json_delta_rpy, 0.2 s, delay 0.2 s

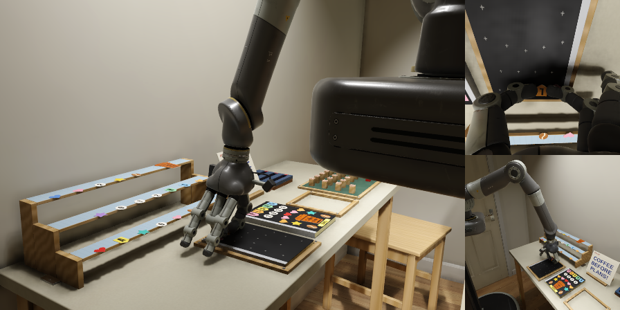R 577 -176 20, 6 6 -100, -17 98 5, 14, tips 0 -21 158, 30 113 166, 0 17 160, -30 113 166. Base. Camera -62 492 399, 67 -71 -21, -73 -69 2

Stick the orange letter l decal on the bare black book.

{"arm": {"grip": 0.07, "middle": {"middle_x": 0.0, "middle_y": 1.3, "middle_z": 0.8}}}
